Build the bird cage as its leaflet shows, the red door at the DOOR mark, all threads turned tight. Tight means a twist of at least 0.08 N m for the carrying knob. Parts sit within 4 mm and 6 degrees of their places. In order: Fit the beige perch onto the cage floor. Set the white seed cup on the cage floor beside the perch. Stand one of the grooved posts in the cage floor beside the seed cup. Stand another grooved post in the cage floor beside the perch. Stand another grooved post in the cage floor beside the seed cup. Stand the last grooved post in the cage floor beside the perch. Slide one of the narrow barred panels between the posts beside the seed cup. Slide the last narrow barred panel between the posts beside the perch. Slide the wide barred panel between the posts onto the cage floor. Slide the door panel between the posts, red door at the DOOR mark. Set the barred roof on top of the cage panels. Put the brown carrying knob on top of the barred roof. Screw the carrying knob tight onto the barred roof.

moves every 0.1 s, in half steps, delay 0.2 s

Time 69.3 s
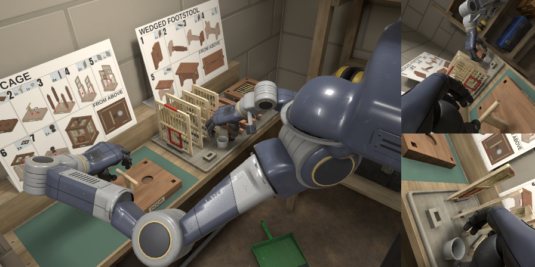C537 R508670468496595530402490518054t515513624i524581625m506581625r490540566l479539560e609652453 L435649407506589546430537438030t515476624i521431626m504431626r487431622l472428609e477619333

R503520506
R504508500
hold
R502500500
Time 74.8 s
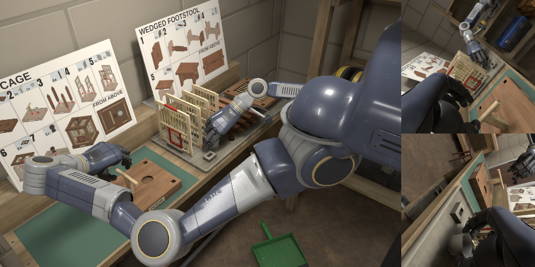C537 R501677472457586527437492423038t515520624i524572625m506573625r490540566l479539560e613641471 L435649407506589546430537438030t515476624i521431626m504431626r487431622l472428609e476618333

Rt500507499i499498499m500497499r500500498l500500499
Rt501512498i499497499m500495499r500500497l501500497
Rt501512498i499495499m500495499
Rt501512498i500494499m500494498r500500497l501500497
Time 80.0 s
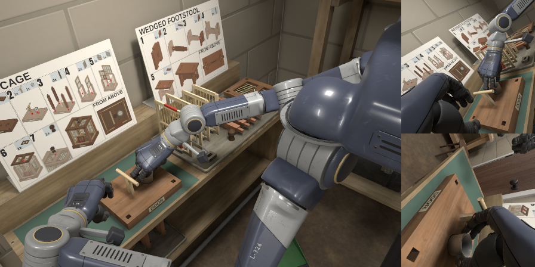C537 R447672427459586530430492429035t515521624i524570626m506571625r490540559l480538554e559624453 L435643373502587550496550413030t515476624i521431626m504431626r487431622l472428609e500633307

R504500500
hold
hold
Rt501510498i499495499m500495498l500500501
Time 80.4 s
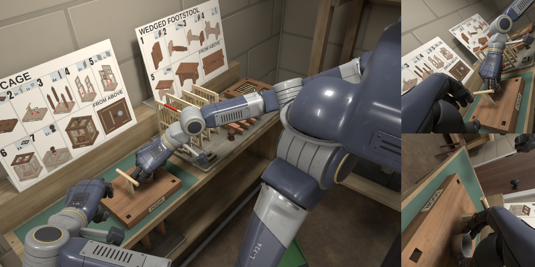C537 R447673427459586530430492429035t515521624i524570626m506571625r490540559l480538554e559624453 L435643373502587550496550413030t515476624i521431626m504431626r487431622l472428609e500633307

Rt500504500i500498500m500498500l499500500
Rt500499500i500501500m500501500l501500500
Rt500498500i500502500m500502500l501500500
Rt500497500i500503500m500503500l501500500
Rt500496500i500504500m500504500
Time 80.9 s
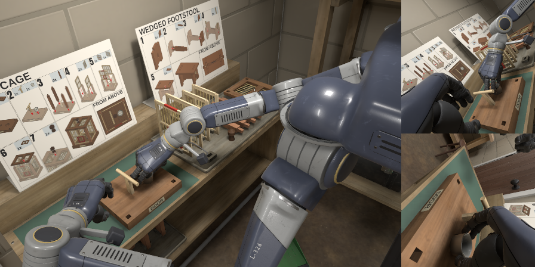C537 R447673427459586530430492429036t515520625i524571626m506572626r490540559l479538554e559624453 L435643373502587550496550413030t515476624i521431626m504431626r487431622l472428609e500633307

Rt500494500i500508500m500507500r500500502l500500502
hold
Rl500501504
Rt500499500r500500502
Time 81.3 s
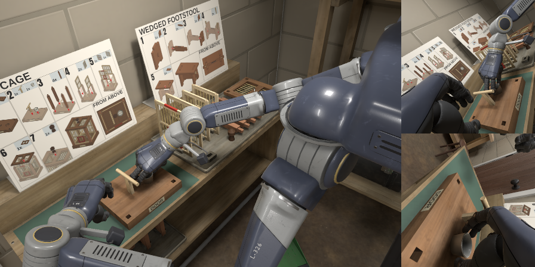C537 R447673427459586530430492429046t515516625i524576626m506577625r490540559l479538554e559624453 L435643373502587550496550413030t515476624i521431626m504431626r487431622l472428609e500633307

R504498498r500500502l500501503
R506490497r500500502
R513480493r500500502
R517470490r500500502
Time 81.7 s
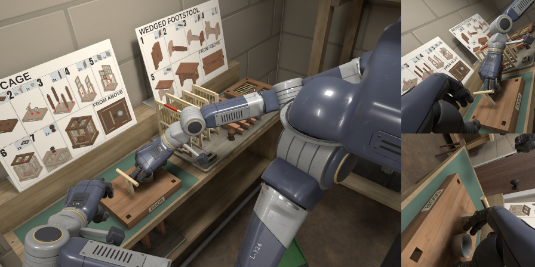C537 R447673427459586530430492429053t515513625i524580626m506580625r490540562l479539558e559624453 L435643373502587550496550413030t515476624i521431626m504431626r487431622l472428609e500633307

R522462488r500500502
R520464488r500500502
R515472490
R511482493
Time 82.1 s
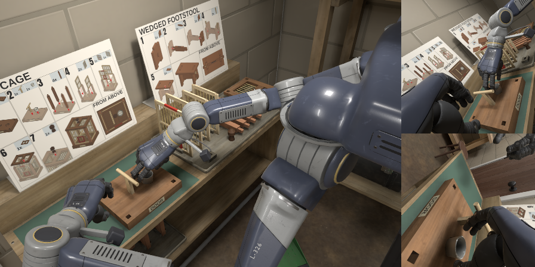C537 R450667425459586530430492429053t515513625i524580626m506580625r490540565l478539559e561624455 L435643373502587550496550413030t515476624i521431626m504431626r487431622l472428609e500633307

hold
hold
hold
R520494504494504501500t500503500i499496500m500497500
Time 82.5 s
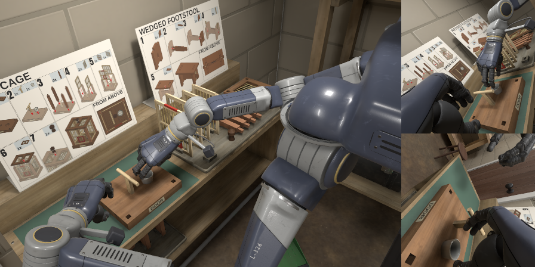C537 R452663423459586530430492429053t515513625i524580626m506580625r490540566l479539559e561624457 L435643373502587550496550413030t515476624i521431626m504431626r487431622l472428609e500633307

R539488511488508503500t500512500i499488500m500488500
R564482520479512506500i500488500m500488500
R588476525471516507500t500510500i500494500m500495500
R605472531465520506500t500504500i500497500m500496500e606564523
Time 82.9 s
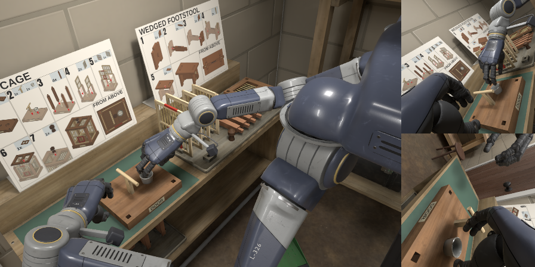C537 R455662424459587528428488432045t515516625i524576626m506576625r490540566l479539559e565627459 L435643373502587550496550413030t515476624i521431626m504431626r487431622l472428609e500633307

R615468534461524505500t500501499i500497499e618568504
R619468534461524505500t500505499i500495499m500495499r500501498l500500499e625570481
R616470538465520506500t500501500i500499500m500499500r500501500l501500500
R613472546475514503500
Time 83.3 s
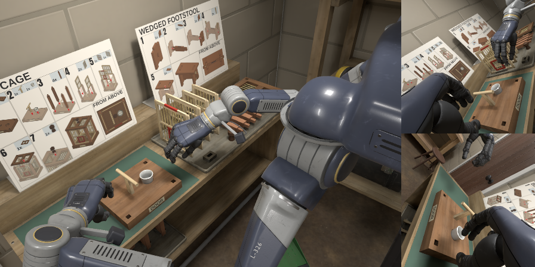C537 R477656430457590511420469448028t515525625i524568626m506568626r490540566l479539559e589641463 L435643373502587550496550413030t515476624i521431626m504431626r487431622l472428609e500633307

R610476553488508501500r500500501l500500501
R603484565504498498500i500501500m500501500
R594490576521486496500
R581496580535478492500e541484531
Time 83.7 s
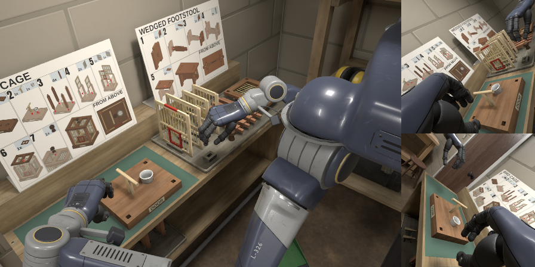C537 R501650439454589500417457465025t515527624i524567626m506567625r490541566l479539559e613653452 L435643373502587550496550413030t515476624i521431626m504431626r487431622l472428609e500633307

R567502582546472489500
R554512591550470490500
R543520598548472490500
R522532603539478493500
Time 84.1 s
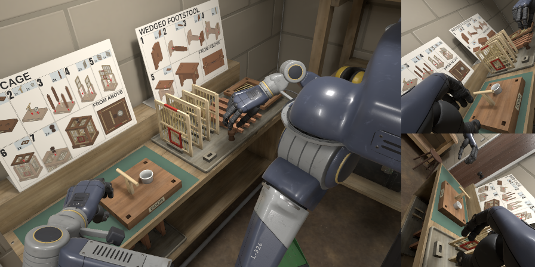C537 R519649456457589515422471445026t515527625i524567625m506567625r490541566l478539560e623651454 L435643373502587550496550413030t515476624i521431626m504431626r487431622l472428609e500633307

R501544607527484495500
R484550597514490498500
R476548580506496499500
R479536558
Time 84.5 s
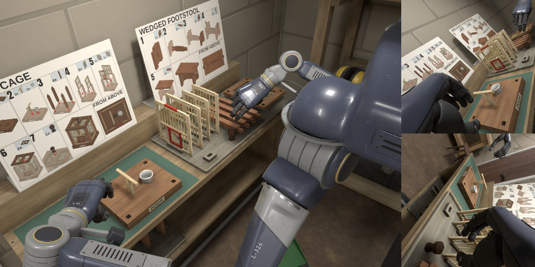C537 R524655480457584533432494427026t515527625i524567625m506567625r490541566l478539560e627645464 L435643373502587550496550413030t515476624i521431626m504431626r487431622l472428609e500633307

R486524537
R494512517
hold
hold
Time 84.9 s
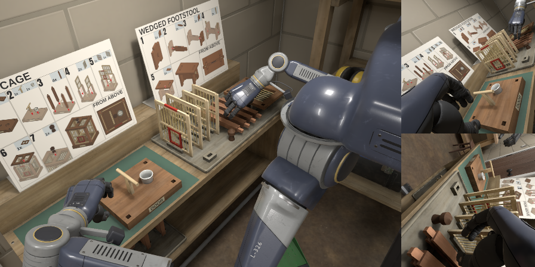C537 R519664494458584534433496426026t515527625i524567625m506567625r490541566l478539560e623642469 L435643373502587550496550413030t515476624i521431626m504431626r487431622l472428609e500633307

hold
R496516504
R489534507502500500500
R489546509e492502499
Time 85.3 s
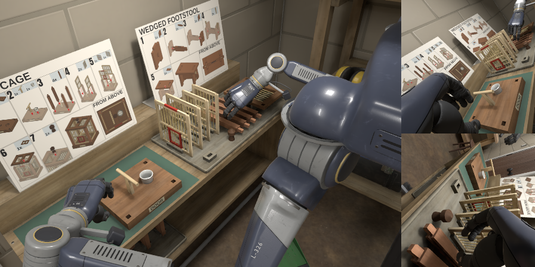C537 R519664494457584534433496426026t515527625i524567625m506567625r490541566l478539560e623642469 L435643373502587550496550413030t515476624i521431626m504431626r487431622l472428609e500633307

R491548505
R496538502
R498524498
R500512498
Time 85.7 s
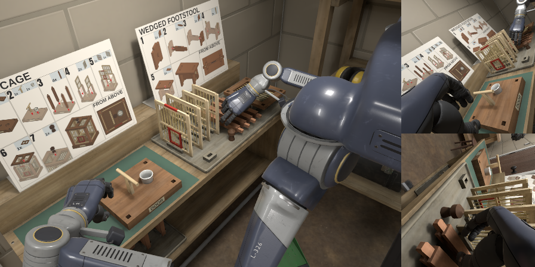C537 R516674496458584535433497426026t515526625i524567625m506567625r490541566l478539560e621643468 L435643373502587550496550413030t515476624i521431626m504431626r487431622l472428609e500633307

hold
hold
hold
Rt500506500i500495500m500495500
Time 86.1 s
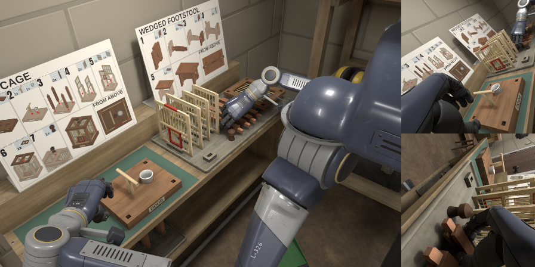C537 R515677496457584535433497426026t515526625i524567625m506567625r490541566l478539560e621644467 L435643373502587550496550413030t515476624i521431626m504431626r487431622l472428609e500633307

hold
Ri500495500m500495500
Rt500502499i500499499m500499499
Rt501510497i499495499m500496498r500500499l501500499
Rt502519493i499492497m500492496r500500497l501500497
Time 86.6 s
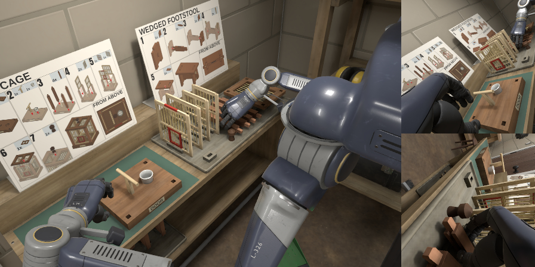C537 R515677496457584535433497426020t515529625i524564626m506564626r490541566l478539560e621644467 L435643373502587550496550413030t515476624i521431626m504431626r487431622l472428609e500633307

Rt502524492i498489497m499489496
Rt502522492i498489496r500500497l501500497
Rr500500497l501500497
Rm500489495
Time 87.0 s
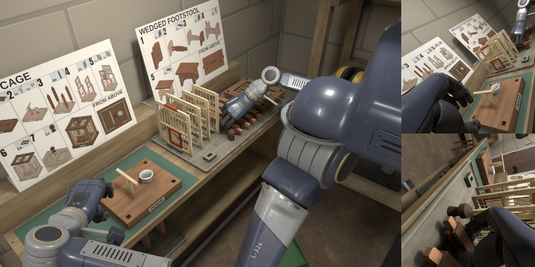C537 R515677496457584535433497426017t516532624i524563625m506564625r490540564l479539557e621644467 L435643373502587550496550413030t515476624i521431626m504431626r487431622l472428609e500633307

Rt501518494i499490497m500491496r500500497l500500498
Rt501514496i499492498m500492497r500500497l500500498
Rl500500498
Rl501499500
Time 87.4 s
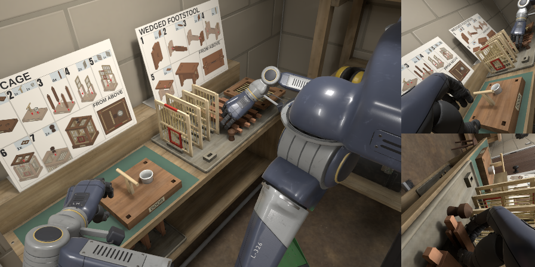C537 R515677496457584535433497426016t515532624i523563625m506563625r490540561l479539555e621644467 L435643373502587550496550413030t515476624i521431626m504431626r487431622l472428609e500633307

hold
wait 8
R506482499 L509482495t500502500i500497500m500497500r500497500l500497500
R508462497 L515464492
R515438496 L525442489498502498500l500498500
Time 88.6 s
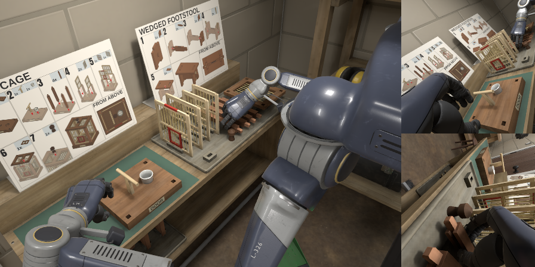C537 R515677496457584535433497426017t515531624i523563625m506563625r490540559l479538554e621644467 L435643373502587550496550413030t515476624i521431626m504431626r487431622l472428609e500633307

R519418490498498502500 L537424496498506496500
R530406481496496504500e518482518 L550416518495510489500e482470486
R542404471493494507500e527486511 L564422542492516483500e471464491
R551406460491490511500e530494500 L571436565490522481500e461466505
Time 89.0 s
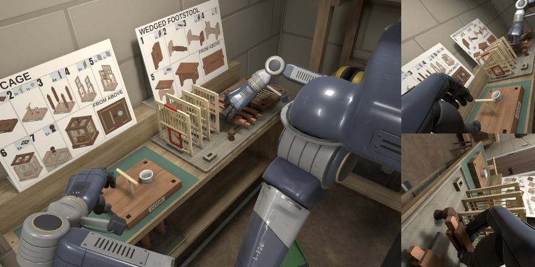C537 R518665494457584534433496425017t515531624i523563625m506563625r490540559l479538554e622642469 L440631372504587549496549413035t515478624i521428626m504428626r487428622l472426609e500630305

R554410450488486515500e529502491 L573448579490524479500e455470521
R551414440484482518500 L573454583489524477500e450470532
R546420431479476524500 L572456585489524475500e447468540
R533432423474470529500 L572456585489524475500e448468548
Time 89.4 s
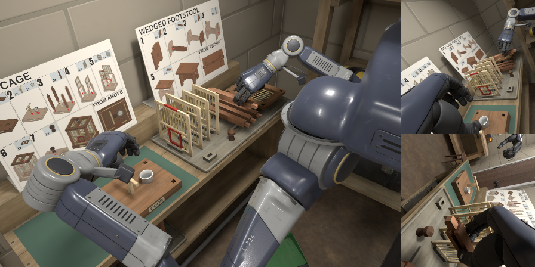C537 R527644485448582526440486421017t515531624i523563625m506563625r490540559l479538554e629641469 L455617384523589540489544411035t515478624i521428626m504428626r487428622l472426609e492623306

R518446420472468533500 L573458583489524477500e449468556
R503464422470466535500 L573458583489524477500e452470565
R491480426470464535500 L571458583491522477500e455470571
R482490429469466537500 L565462576490520479500e463472572
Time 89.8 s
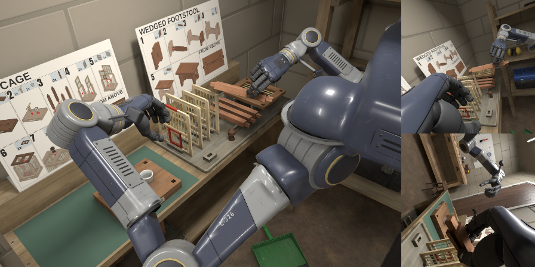C537 R534628468430571500462462416017t515531624i523563625m506563625r490540559l479538554e631645463 L472608402545585525480538410035t515478624i521428626m504428626r487428622l472426609e481615316

R478494429469466537500 L557468565492518481500e472476567
R476496429470466535500 L545476548496514485500
R476498429470466535500 L530484532497510492500
R476498427470466535500 L516490514498504496500
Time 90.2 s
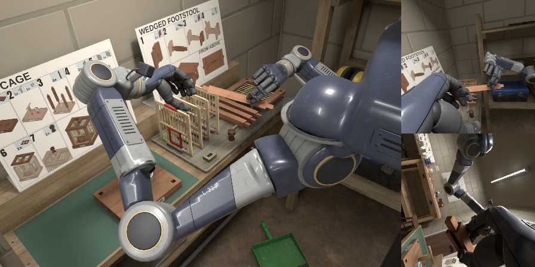C537 R529624451418546466498437422017t515531624i523563625m506563625r490540559l479538554e625651454 L486599419562578510471534411035t515478624i521428626m504428626r487428622l472426609e472609331

R476498429472466533500
R476500435474470531500
R479500443477474527500
R485498458484482520500
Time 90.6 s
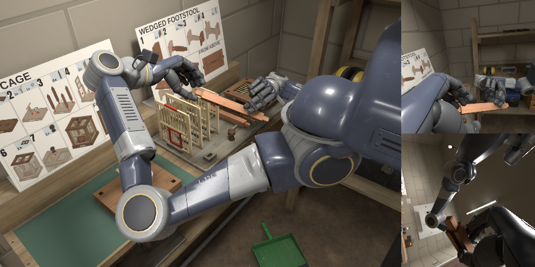C537 R524623435423514437534426442017t515531624i523563625m506563625r490540559l479538554e616653451 L490597423566575506468534412035t515478624i521428626m504428626r487428622l472426609e471608337

R491498473490488515500
R498498486495494507500
R503498494498498502500
hold
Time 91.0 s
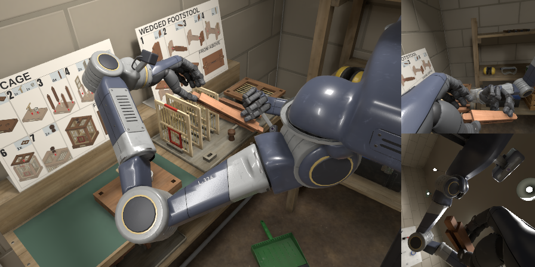C537 R520622425433492426554427459017t515531624i523563625m506563625r490540559l479538554e609652452 L490597423566575506469534412035t515478624i521428626m504428626r487428622l472426609e471608336

hold
R502500500 L510512501502502498500
L520526500504502496500
L530536502507502495500
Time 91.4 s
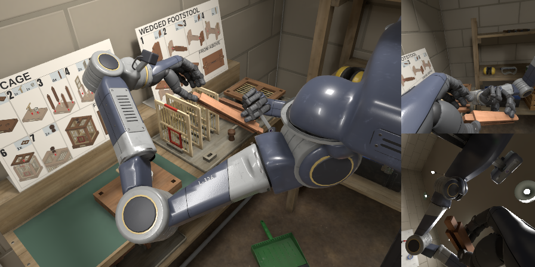C537 R520622424434491426555427460017t515531624i523563625m506563625r490540559l479538554e608652452 L490597423565575506469534412035t515478624i521428626m504428626r487428622l472426609e471608336

L534540502506502497500e517538490
L532534502
L526524501
L516512502
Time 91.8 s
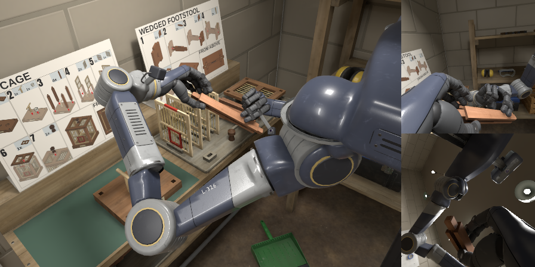C537 R520622424434491426555426460017t515531624i523563625m506563625r490540559l479538554e608652452 L496604423568573508468539414035t515478624i521428626m504428626r487428622l472426609e474616335

hold
hold
hold
Lt500494500i500506500m500506500r500505500l500505500
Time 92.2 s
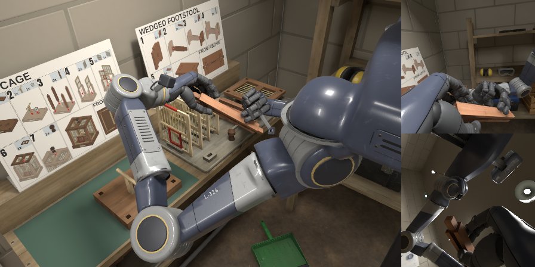C537 R520622424434491426555427460017t515531624i523563625m506563625r490540559l479538554e608653452 L499608424568573508468539414035t515478624i521428626m504428626r487428622l472426609e476618334

hold
Li500506500m500506500r500505500l500505500
Lt500496500i500506500m500506500r500505500l500505500
Lt500496500i500506500m500506500r500505500l500505500
Lt500496500i500506500m500506500r500505500l500505500
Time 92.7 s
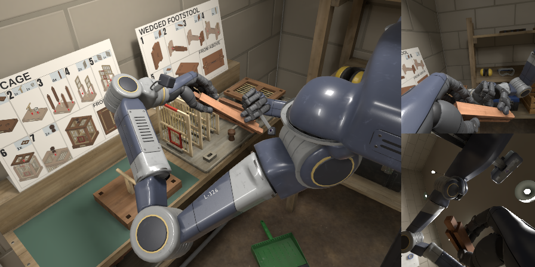C537 R520622424434491426555427460017t515531624i523563625m506563625r490540559l479538554e608653452 L499608424568573508468539414024t515472624i521434626m504434626r487432622l472430609e476618334

Lt500499499i500502499m500501499r500507500l500508500
Lt501490497i500505498m500502498r500507500
Lt502481494i500509497m500504498
Lt502476492i500512496m500506498
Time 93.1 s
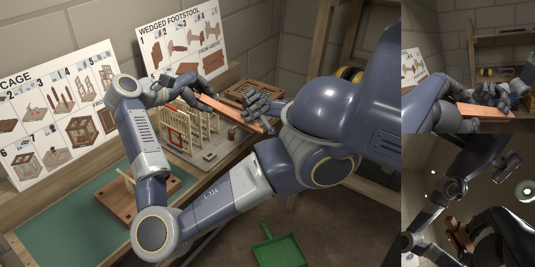C537 R520622424434491426555427460017t516531624i523563625m506563625r490540559l479538554e608653452 L499608424568573508468539414019t515472625i521438626m504438626r487439622l472437609e476618334

Lt502478493
Li499514495m500508497l500501500
hold
hold
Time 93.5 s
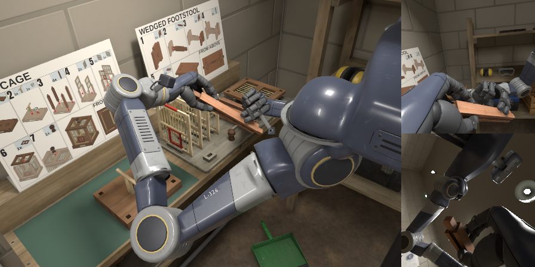C537 R520622424434491426555427460017t516531624i523563625m506563625r490540559l479538554e608653452 L499608424568573508468539414016t515468624i522438626m504437626r487444622l472441609e476618334

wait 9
Rt500508498i499496499m500496499
Rt501500500i500499500m500499500
Rt500499500i500502500m500502500
Rt500498500i500503500m500503500
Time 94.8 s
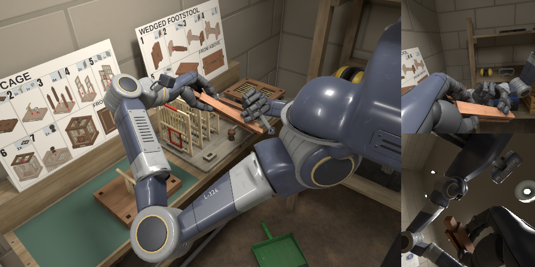C537 R520622424434491426555427460017t516531624i523563625m506563625r490540559l479538554e608653452 L499608424568573508468539414016t515469624i521438626m504438626r487444622l472442609e476618334

Rt500497500i500504500m500504500
Rt500494500i500506500m500506500r500500502l500500501
Rl500500502
Rt499497500r500501504l500501504
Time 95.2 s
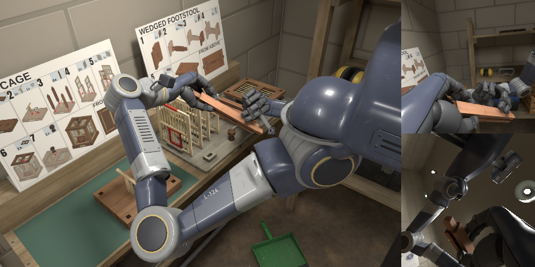C537 R520622424434491426555427460023t516528625i523566626m506566626r490540559l479538554e608653452 L499608424568573508468539414016t515469624i521438626m504438626r487444622l472442609e476618334

Rr500500504
Rr500500504l500500503
R508500503i501500500e503496508
R515500512r499500502l500500502
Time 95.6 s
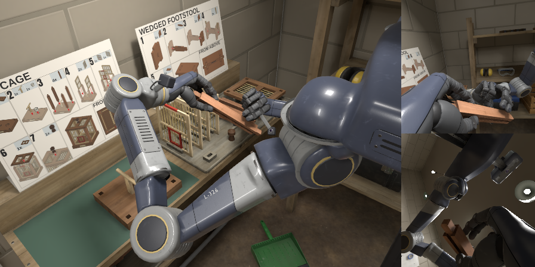C537 R520622424434491426555427460033t515523625i523571626m506571625r491540563l479539557e608653452 L499608424568573508468539414016t515469624i521438626m504438626r487444622l472442609e476618334

R521500523
R529502530
R530504532
R527502525
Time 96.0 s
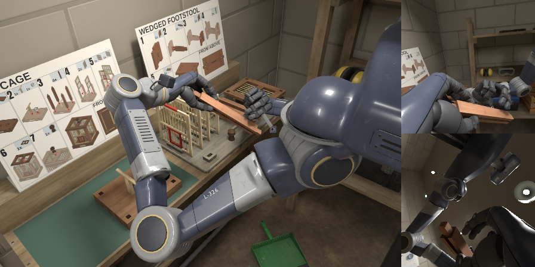C537 R522622427434491426555427460033t515523625i524571626m506571625r490540565l479539559e610652452 L499608424568573508468539414016t515469624i521438626m504438626r487444622l472442609e476618334

R518500516
hold
hold
hold
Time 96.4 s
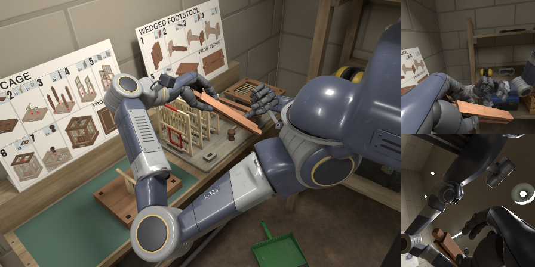C537 R527623432434491426555427460033t515523625i524571626m506571625r490540566l479539560e612653452 L499608424568573508468539414016t515469624i521438626m504438626r487444622l472442609e476618334

R502500498
hold
R502500498
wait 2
Rt500503500i500498500m500499500 L492500503498494504500
Rt501509498i499495499m500496499r500500499l500500499 L481500508493486509500
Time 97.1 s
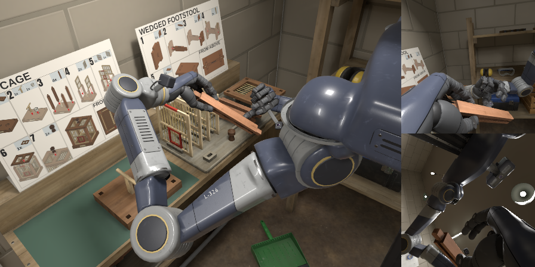C537 R527623432434491426555427460033t515523625i524571626m506571625r490540566l479539560e612653452 L499608424568573508468539414016t515469624i521438626m504438626r487444622l472442609e476618334

Rt500504499i499498499m500498499r501500500l501500500 L466502512488476517500
R500500500t501509498i499495499m500495499r500500499l500500499 L455504519485468522500
R492502501504506496500t500499500i500500501m500499500r500500501l500500501 L447504524483460526500e482446484
R482506502509514493500t500504500i500498500m500498500r500500499l500500499 L440504527480456530500
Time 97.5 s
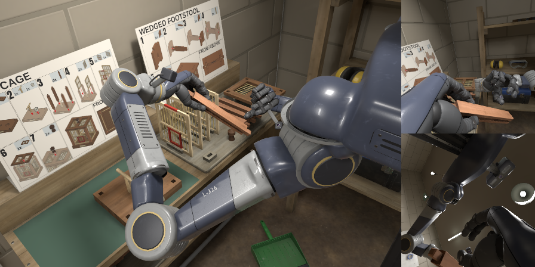C537 R527623432434491426555427460024t515529623i523567625m506568625r490540565l479539559e612653452 L492609426559580512477531408016t515469624i521438626m504438626r487444622l472442609e475615333

R467510504516524488500t499495502i501502501m500501501r500500501l500500501 L438504527480456532500
R451512508520534484500t499496501e510500501 L438504529480456532500
R441514509524542481500e512500501 L438506531478454532500
R433518508527544477500t500498500 L438506531478454532500
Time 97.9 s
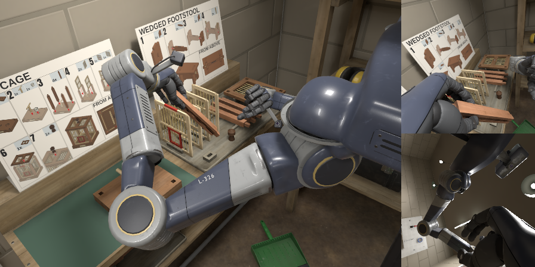C537 R521625433424502435543427447022t515530624i524566625m506567625r490540565l478539559e613653451 L478611432536592514504514401016t515469624i521438626m504438626r487444622l472442609e471603330

R430520510529546475500 L440506531478454532500
R428520510529548475500 L438508533480454532500
R428520510529548477500 L438510533480456532500e495430562
R429520508529546477500 L438512533478456532500
